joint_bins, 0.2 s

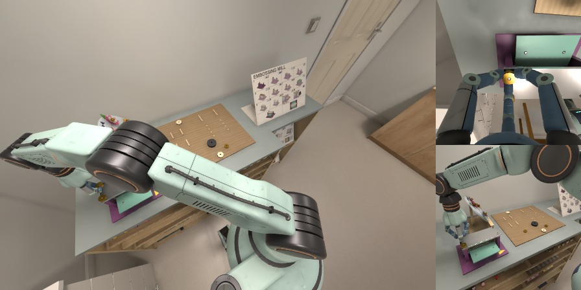R joints -49 54 54 -4 69 167, 432 503 123, 0 -1 -100, -44 -90 1, 19, tips 0 -17 146, 16 9 146, -15 9 146. Torso joints 309. Base. Camera 33 177 690, 50 -27 -82, -47 -88 0

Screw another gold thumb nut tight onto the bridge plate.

128 128 128 128 128 128 10 128 118 133 140 136 135 118 133 134 128 128 128 128
